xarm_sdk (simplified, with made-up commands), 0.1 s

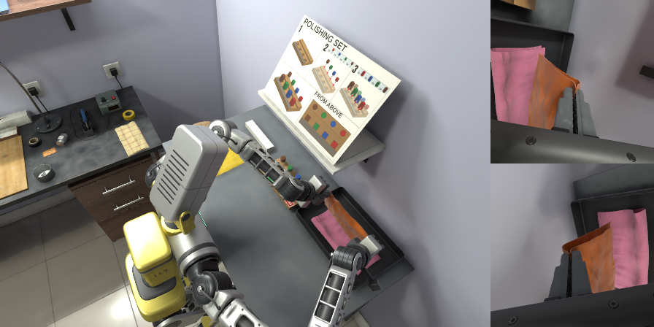R 544 -350 973, 77 6 -64, -64 -1 -77, 2. L 542 -116 975, 77 -4 -63, 63 0 77, 2. Base. Camera 11 -500 1881, 30 55 -78, 88 -48 -1
right.set_servo_cartesian([543.8, -350.2, 973.5, -129.6, 1.6, -87.2])
right.set_gripper_position(19)
left.set_servo_cartesian([541.8, -116.3, 974.5, 129.3, 1.6, 88.3])
left.set_gripper_position(18)
base.move(0.0, 0.0, 0.0)

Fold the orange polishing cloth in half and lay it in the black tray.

right.set_servo_cartesian([580.8, -348.8, 966.3, -126.2, 1.7, -87.1])
right.set_gripper_position(24)
left.set_servo_cartesian([579.2, -114.6, 966.2, 125.7, 1.5, 87.9])
left.set_gripper_position(24)
base.move(-0.3, 0.0, 0.0)
